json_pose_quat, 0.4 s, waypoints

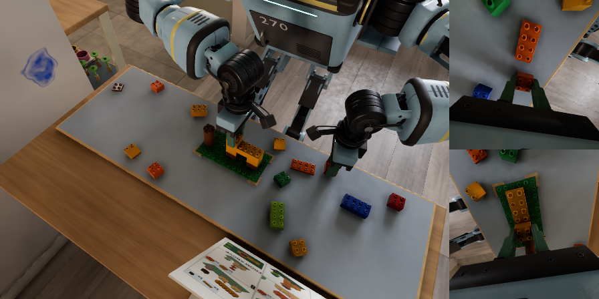R 496 40 93, 0 -1 -100, 100 1 0, 30. L 403 284 34, 1 1 -100, -97 -25 -1, 30. Base. Camera 877 240 660, -49 -29 -82, -53 85 1
{"right": {"position": [0.496, 0.040, 0.093], "rotation": [0.004, 0.704, 0.710, -0.003], "gripper": 0.030}, "left": {"position": [0.403, 0.284, 0.034], "rotation": [0.005, -0.790, 0.613, -0.002], "gripper": 0.030}, "base": [0.000, 0.000, 0.000]}

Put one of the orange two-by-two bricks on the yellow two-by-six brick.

{"right": {"position": [0.496, 0.040, 0.082], "rotation": [-0.001, 0.704, 0.710, -0.005], "gripper": 0.000}, "left": {"position": [0.404, 0.283, 0.064], "gripper": 0.000}}
